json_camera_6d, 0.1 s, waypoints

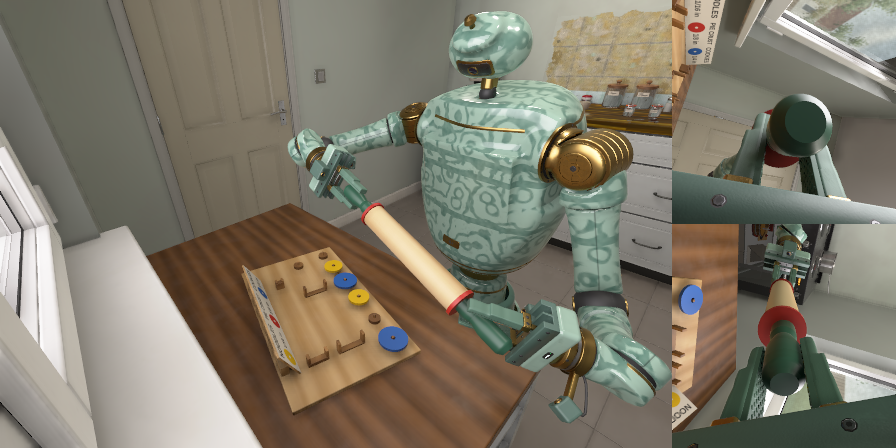R 40 -57 656, 54 61 -58, 44 -79 -43, 28. L 205 135 481, -93 -31 19, 9 -71 -70, 25. Base. Camera 520, -5 -88 -48
{"right": {"position": [0.040, -0.057, 0.656], "rotation": [0.720, 0.026, 0.693, 0.441, -0.789, -0.428], "gripper": 0.028}, "left": {"position": [0.205, 0.135, 0.481], "rotation": [-0.351, 0.632, -0.691, 0.093, -0.711, -0.697], "gripper": 0.025}, "base": [0.000, 0.000, 0.000]}

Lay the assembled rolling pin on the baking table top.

{"right": {"position": [0.041, -0.057, 0.655], "rotation": [0.722, 0.011, 0.692, 0.433, -0.788, -0.438], "gripper": 0.000}, "left": {"position": [0.205, 0.134, 0.480], "rotation": [-0.354, 0.637, -0.685, 0.103, -0.702, -0.705], "gripper": 0.001}, "base": [0.000, 0.001, -0.001]}
